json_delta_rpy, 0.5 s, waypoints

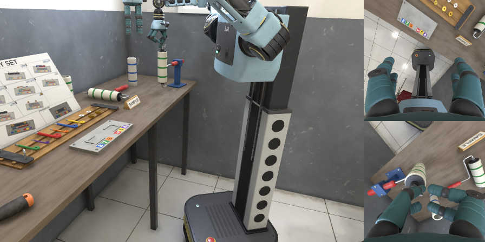R 304 -526 1081, 0 0 -100, 90 44 0, 1, tips 2 -4 134, 19 13 105, -19 13 106, -19 -12 105. L 454 -20 1194, 0 0 -100, 0 -100 0, 112, tips 19 66 131, 19 -66 131, -19 -66 131, -19 66 131. Base. Camera 478 933 1260, -20 -89 -40, -98 20 3

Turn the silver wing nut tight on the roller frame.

{"right": {"position": {"x": -25.7, "y": -32.4, "z": -1.4}, "rotation": {"roll": -0.1, "pitch": -0.2, "yaw": 0.0}, "grip": 0.00, "thumb": {"thumb_x": -1.0, "thumb_y": 7.6, "thumb_z": -3.9}, "index": {"index_x": 0.0, "index_y": -0.2, "index_z": -0.2}, "middle": {"middle_x": 0.0, "middle_y": 0.0, "middle_z": 0.4}, "ring": {"ring_x": 0.0, "ring_y": -0.2, "ring_z": 0.6}}, "left": {"position": {"x": 0.3, "y": -1.2, "z": -0.2}, "rotation": {"roll": 0.1, "pitch": 0.1, "yaw": 0.0}}, "base": {"forward": 0.1, "left": -0.1, "turn_left": 0.0}}
